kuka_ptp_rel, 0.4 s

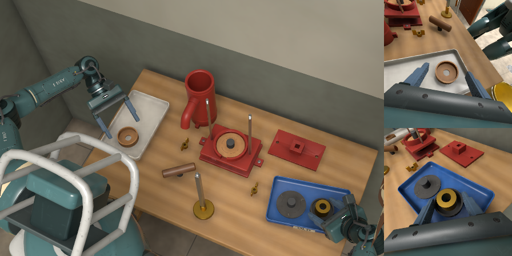R joints 49 58 -66 65 -48 59 -91, 531 -327 22, 27 74 -62, 94 -35 0, 65. L joints 52 60 -66 71 -53 88 -108, 422 305 52, -26 -75 -61, -94 33 0, 88. Torso joints 249. Base. Camera -92 -484 1532, 36 35 -86, 58 -81 -9

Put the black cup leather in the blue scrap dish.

R: PTP_REL {A1 -0.25, A2 0.19, A3 0.12, A4 0.36, A5 0.24, A6 -0.14, A7 -0.09}
R: GRIP(75.9)
L: PTP_REL {A1 -0.03, A2 0.10, A3 0.03, A4 0.12, A5 0.04, A6 -0.03, A7 -0.01}
